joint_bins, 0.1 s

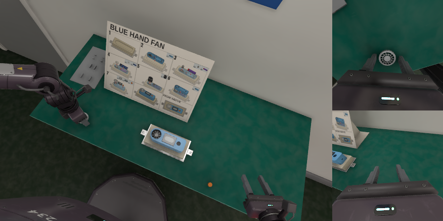R joints 50 110 -109 122 19 6 -112, 376 -396 119, 77 28 -57, 34 -94 0, 49. L joints 88 66 -124 112 -56 -13 -76, 362 308 15, 0 0 -100, -47 -89 0, 64. Torso joints 732. Base. Camera 227 -87 776, 38 9 -92, 38 -92 6

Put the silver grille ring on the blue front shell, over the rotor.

128 128 128 128 128 128 128 113 128 128 128 128 127 128 129 107 128 128 128 128
